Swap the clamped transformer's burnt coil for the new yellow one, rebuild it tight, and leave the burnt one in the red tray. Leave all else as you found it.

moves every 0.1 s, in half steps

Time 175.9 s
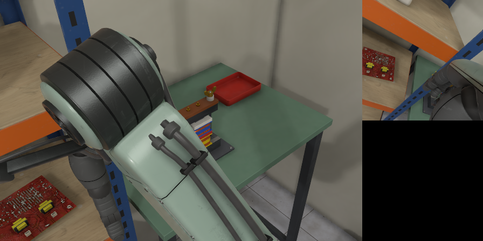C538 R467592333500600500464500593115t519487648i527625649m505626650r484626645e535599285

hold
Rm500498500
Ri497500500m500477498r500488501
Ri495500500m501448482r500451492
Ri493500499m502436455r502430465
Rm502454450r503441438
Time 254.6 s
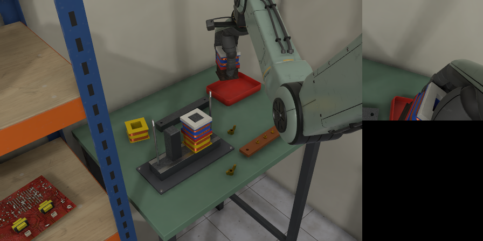C538 R525628480499600499482501598051t520521649i527590650m505591650r484589645e545588367

R538558564503516499500
R529558554503510499500
R523552542504506500500
R518542529504506500500
R509524515
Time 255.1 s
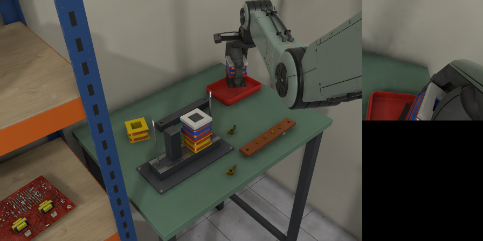C538 R532642492499600499491501600051t520521649i527590650m505591650r484589645e547578377

R500506504
R498498499
hold
hold
R499506502
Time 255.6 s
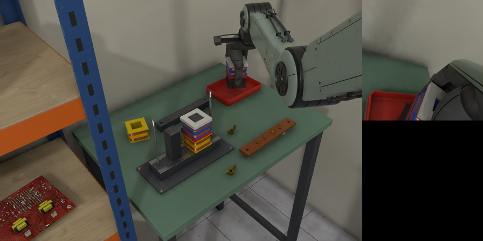C538 R532643493499600500491500600051t520521649i527590650m505591650r484589645e547577378

R498522506
R498528506
R498522504t500519497
R500516500t500509499i500495499m500497499r500499500
R501506498t500499500i500501500m500500501r500501500
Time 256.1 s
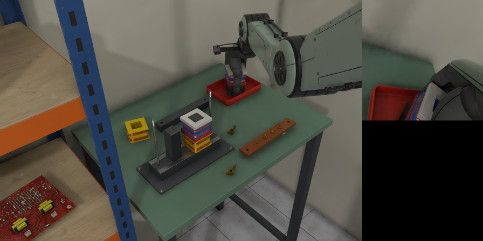C538 R532650494499600500491500600052t520520649i527590650m505591650r484589645e547574380

R500500500m500501500
Ri500501500m500501500r500501500
Rt500500499i500501500m500501499r500501500
Rt500499500i500502500m500502500r500502500
Rt500496500i500505500m500506500r500506500
Rt500495500i500505500r500507500
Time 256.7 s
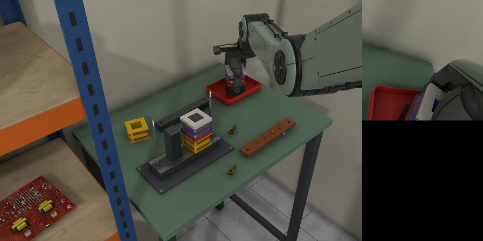C538 R532650494499600500491500600061t520516649i527595650m505596650r484594645e547574381

Rt500497500r500506500
R501496498t500499500r500502500
R501478498t500498500i500504500m500503499r500504500
R500458500t500497500i500505500m500504499r500505500
R500440500r500504500
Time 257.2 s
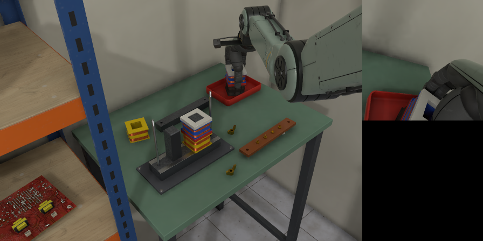C538 R532643494499600500491500600070t520512649i527601650m505601649r483601645e547575379

R498434499
R498440499
R493450495
R485452489498498499500
R473452482498496499500
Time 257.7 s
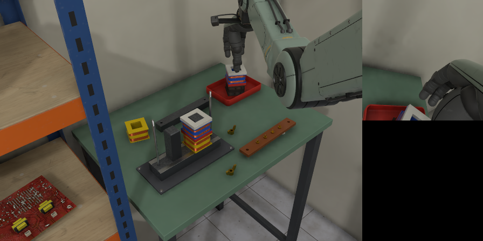C538 R529628492500600500490500599072t519511649i527602650m505602649r483602645e547577377

R460458472500496500500
R449472465500496500500
R436492457498494499500
R427512452498492499500
R421520447500490500500
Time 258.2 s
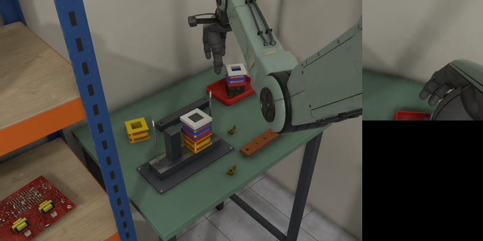C538 R513625481500600500484500599072t520511649i527602650m505602649r483602645e540584370

R418522443500490500500
R418522443497490501500
R418522443497490501500
R418522443500490500500
R418524443500492500500
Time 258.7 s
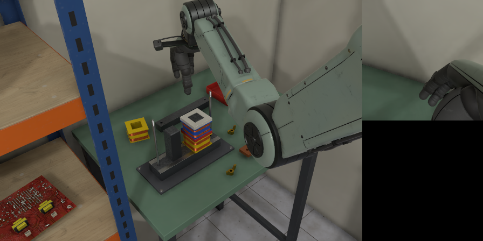C538 R490631465500600500475500597072t520511649i527602650m505602649r483602645e533591359

R418522443499492502500
R419520446499490502500
R419522444500490500500
R421524447500490500500
R426530449499492502500
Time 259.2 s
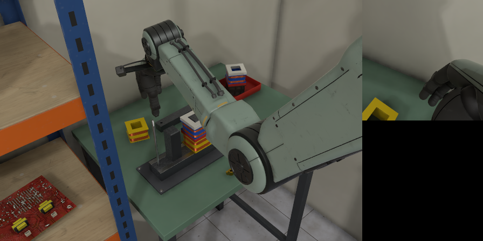C538 R469636451500600501467500595072t520511649i527602650m505602649r483602645e526595350

R436532456499494502500
R453530467500496500500
R469522480500496500500
R485512489
hold
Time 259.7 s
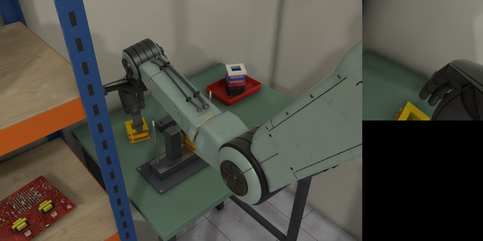C538 R458643443500600500464500593072t520511649i527602650m505602649r483602645e522596347

hold
hold
hold
R500512500500504500500
R499526502500508500500
R498532499500506500500
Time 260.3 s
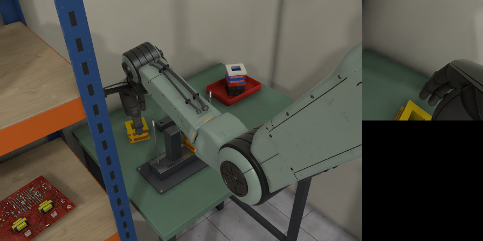C538 R458646443500600500466500594072t520511649i527602650m505602649r483602645e522596346

R498530499t500503500i500498500m500498500r500498500
R500524500t500506500i500495500m500495500r500495500
R500514500i500495500
R500506500t500505500i500495500m500495500r500495500
R500504500t500504500i500495500m500495500r500495500
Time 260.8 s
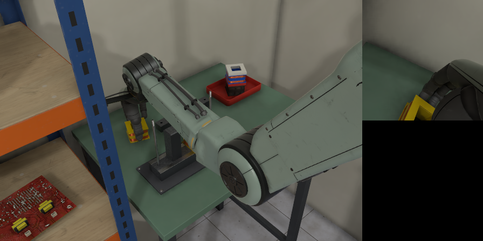C538 R457651443500600500467500594061t520516649i527597650m505597649r484597645e522596346

Rt500504500i500495500r500495500
R500502500t500503500i500495500m500496500r500495500
Rt500504500i500495500m500496500r500495500
Rt500499500i500499500m500501500r500495500
R501500498t500507499i500497499m500499500
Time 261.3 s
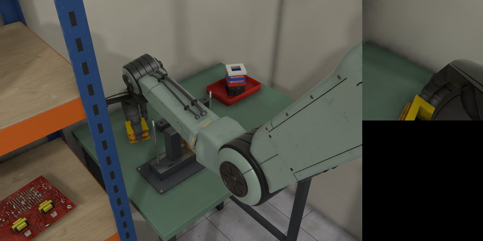C538 R457652443500600500467500594054t520519649i527591650m505592650r484590646e522596346

Rt501515498i500493499m500498500
Rt501520497i500490499m500495499r500497499
Ri500490499
R500496500t500520497i500488498m500494499
R500482500
R500464500
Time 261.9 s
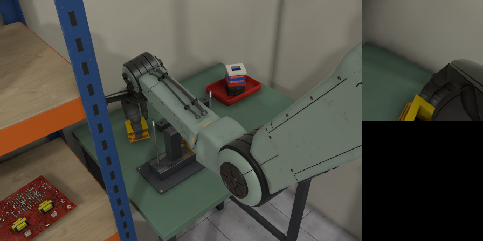C538 R458650443500600500467500594051t520521649i528591650m505591650r483589645e522596346

R504452495
R509446489500498500500
R518434479500494500500
R526422470498490499500
R537416459498488499500
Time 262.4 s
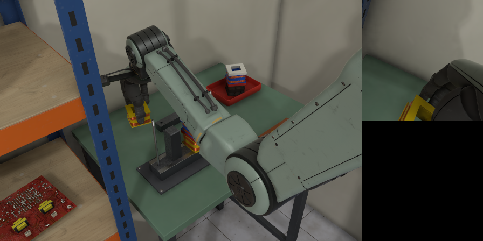C538 R462632437500600500462500593051t520521649i528591650m505591650r483589645e525598343

R545416450498484499500
R548420442498482499500
R553426438498480499500
R555430437498480499500
R553436438498480499500
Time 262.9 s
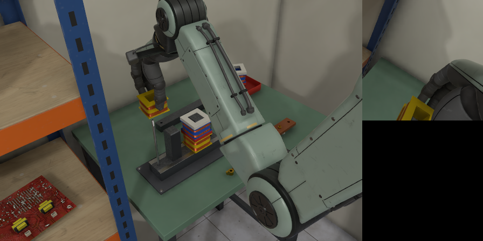C538 R476612421499600501447499585051t519521649i528591650m505592650r483586645e532603337

R547456446498480499500
R538482455498482499500
R529516467496490498500
R519544476
R510552487
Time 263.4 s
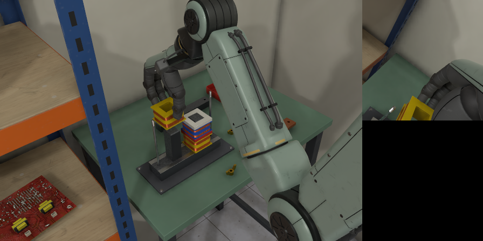C538 R484614411500600500438500579051t519521649i528591650m505592650r483586645e539607330

R504546495
R503528499
hold
hold
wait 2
R500508504
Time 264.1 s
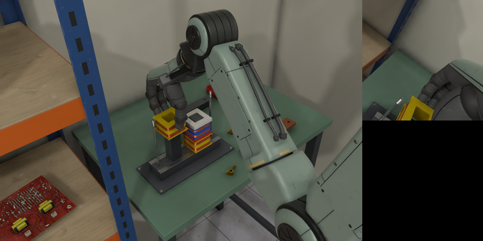C538 R485619411500600500438500579051t519521649i528591650m505592650r483586645e541608326

R501518509
R499520506
R499522502
R499528502
R499536502
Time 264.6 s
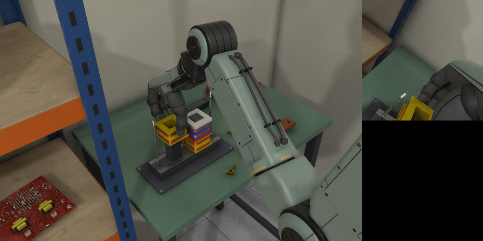C538 R485625411500600499438501579051t519521649i528591650m505591650r483586645e542609324

R499546502t502520496i499489498r501499500
R499554502
R498554504
R499548502
R499536502
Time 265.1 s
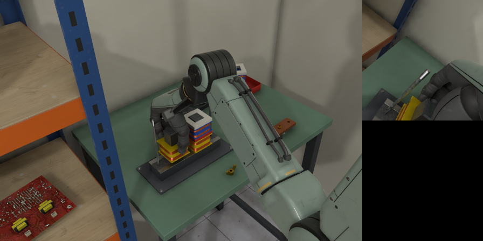C538 R485639412500600499438501579051t520520649i527590650m505591650r484586645e545610319

R499524502t501516498i499492499m500496499
R499514502t500505500i500498500m500499500
Rt500501500i500501500m500501500
R499512502t500500499r500501500
Rt500500499i500501500m500502500r500502500
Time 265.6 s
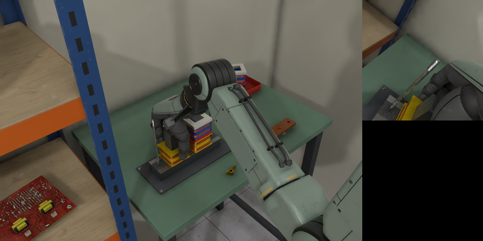C538 R485643412500600500438500579054t520517649i527591649m505591650r484586645e545610318

Ri500502500
Rt500499500i500504500m500504500r500504500
Rt500495500i500507500m500506500r500509500
Rt500493500i500507500m500507500r500512500
Rt500496500
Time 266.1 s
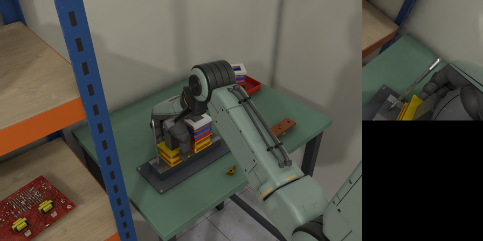C538 R485643412500600500438500579066t519513648i527597650m505598650r484595645e545610318

Rt500501500i500500501m501500500r500503500
R501488498t500500501i500502500m500502500r500503501
R500468500t500499500i500503500
R499446502t500498500i500503500m500503500r500503500
R500432500
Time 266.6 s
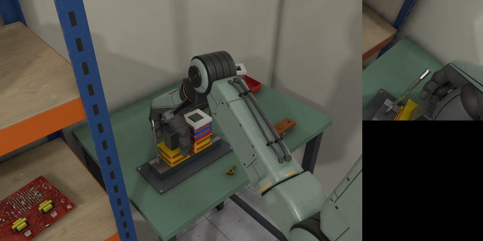C538 R485637412500600500438500579071t519511649i527601650m505601650r484602646e544610320

R500432500
R501444503
R508452517500502500500
R519456532500506500500
R529454549500510500500
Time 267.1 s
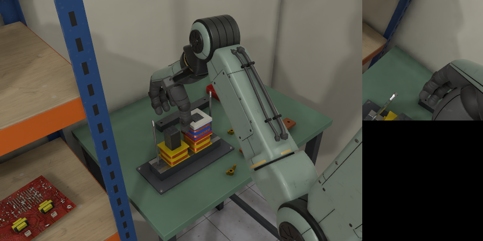C538 R487621415499600500440500580072t519511648i527602650m505602650r484603645e541608328

R536448563500512500500
R542448574500514500500
R547456583501518498500
R550470587501520498500
R551482589500520500500
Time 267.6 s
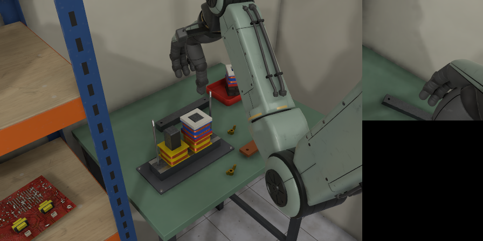C538 R499609436500600500453500588072t519511648i527602650m505602650r484603645e540601345

R553490590500518500500
R552494592501518498500
R552502592503520499500
R551514589503520499500
R550526587503518499500
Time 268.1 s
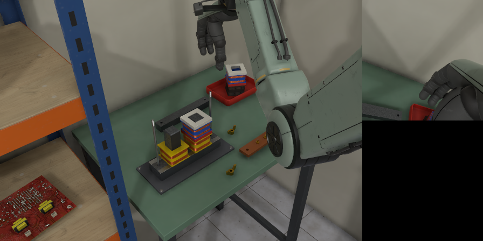C538 R513609462500600499470501595072t519511648i527602650m505602650r484603645e542592361

R549538584503516499500
R546550580502516501500
R544560575502516501500
R539562571504516500500
R537560566504514500500
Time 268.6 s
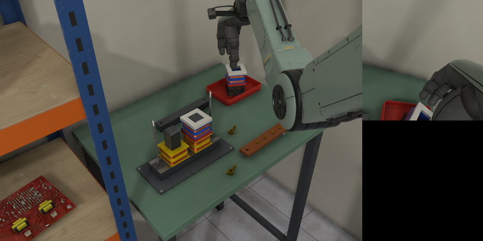C538 R526622484500600498485501599072t519511648i527602650m505602650r484603645e546583372

R529552554503512499500
R524540541503508499500
R514524523504506500500
R503510508
hold
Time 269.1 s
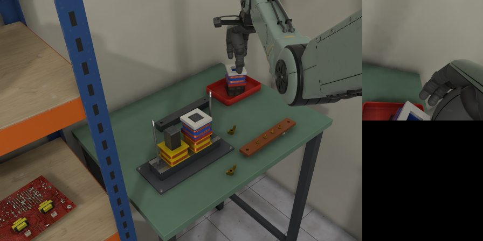C538 R532631493499600500492500600072t519511648i527602650m505602650r484603645e547577378

hold
hold
hold
R500516500
R500530500
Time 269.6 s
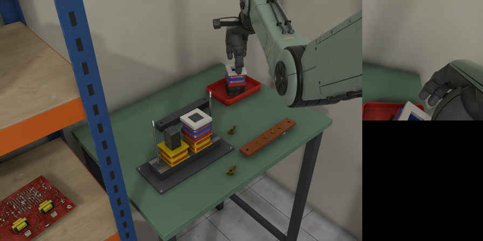C538 R532633493500600500492500600072t519511648i527602650m505602650r484603645e547577378

R500540500
R499544502
R500544500
R500538500t500503500i500499500m500498500r500498500
R500526500t500506500i500495500m500495500r500495500
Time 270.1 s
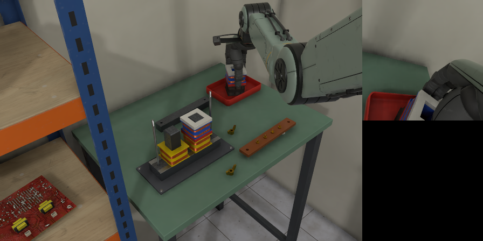C538 R532644493500600500492500600072t519511648i527602650m505602650r484602645e547576379

R500516500
R500508500t500505500i500495500m500495500r500495500
R500504500t500504500i500495500m500495500r500495500
Ri500495500m500495500r500495500
R498502499t500503500i500495500m500495500r500495500
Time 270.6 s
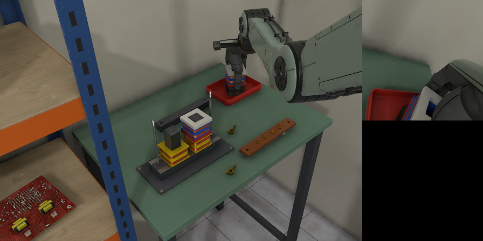C538 R532647493500600500492500600056t520519649i527594650m505594650r484594645e547576379

Rt500503500i500495500m500495500r500495500
Rt500499500i500499500m500501500r500495500
Rt500504500i500498500m500499500r500496500
Rt501510499i500496499m500498499r500499500
Rt501514498i500493499m500496499r500499500
hold
R500498500t501513498i500492499m500495499r500498500
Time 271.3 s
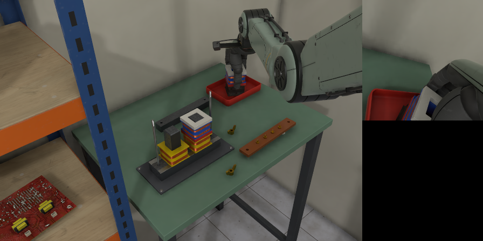C538 R532647493500600500492500600052t520521648i527591650m505592650r484590645e547576379

R500482500
R501464498
R496454494500498500500t500513498
R490456483500496500500
R483448469500494500500
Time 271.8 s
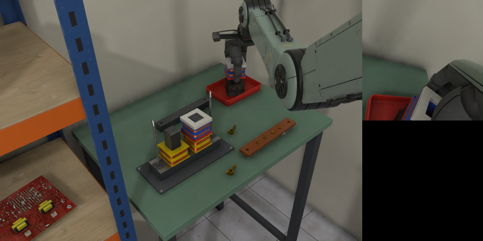C538 R531639491500600500490500600051t520521648i527591650m505591650r484589646e547579376

R476438459500492500500
R470432448498490499500
R465432439498488499500
R460436431498486499500
R457444423498484499500
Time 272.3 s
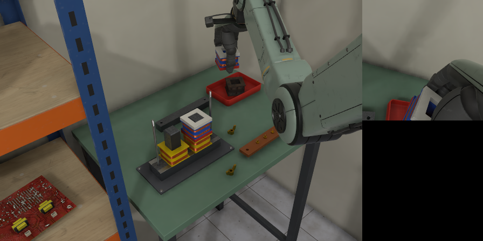C538 R522621476500600501480499598051t520521648i527591650m505591650r484589646e545589366

R453456417497482501500
R450466413497482501500
R451472412498482499500
R447474410498480499500
R447474410497480501500t499513498r500498499
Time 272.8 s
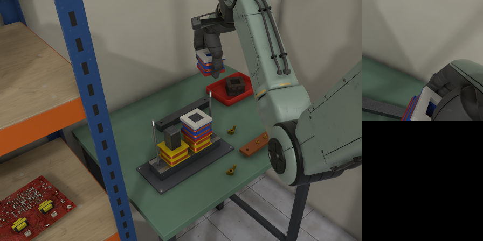C538 R509612452500600501464499593051t520521648i527591650m505591650r484589646e542597353

R449476411497482501500
R449484411497480501500
R447496410497476501500
R448514413498480499500
R451530416498484499500
